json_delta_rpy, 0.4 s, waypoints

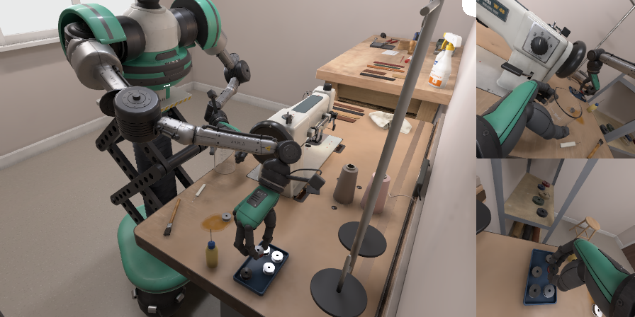R 618 -275 56, 17 -6 -98, -35 -94 0, 18, tips 14 30 124, 24 62 126, 6 64 125, -10 41 58, -21 41 52. L 359 -39 91, 33 -90 -30, -94 -34 0, 64, tips 16 -4 125, 21 -82 125, 4 -84 125, -12 -83 121, -28 -80 109. Camera 830 -685 585, -46 70 -54, 83 56 2

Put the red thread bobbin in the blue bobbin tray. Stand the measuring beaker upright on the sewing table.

{"right": {"position": {"x": 3.4, "y": -0.4, "z": -17.6}, "rotation": {"roll": -0.1, "pitch": -0.1, "yaw": 0.1}, "grip": 0.04, "thumb": {"thumb_x": 1.5, "thumb_y": 7.4, "thumb_z": -1.9}, "index": {"index_x": -1.4, "index_y": -3.6, "index_z": -1.4}, "middle": {"middle_x": -0.1, "middle_y": -2.8, "middle_z": -0.8}, "ring": {"ring_x": -0.3, "ring_y": 0.3, "ring_z": 0.0}, "little": {"little_x": 0.6, "little_y": 0.0, "little_z": -0.3}}, "left": {"grip": 0.51, "thumb": {"thumb_x": 0.6, "thumb_y": -18.0, "thumb_z": -0.2}, "index": {"index_x": -0.4, "index_y": 9.0, "index_z": -0.9}, "middle": {"middle_x": 0.1, "middle_y": 4.9, "middle_z": -0.7}, "ring": {"ring_x": 0.1, "ring_y": 4.0, "ring_z": 0.2}, "little": {"little_x": 0.0, "little_y": 0.1, "little_z": 0.0}}}
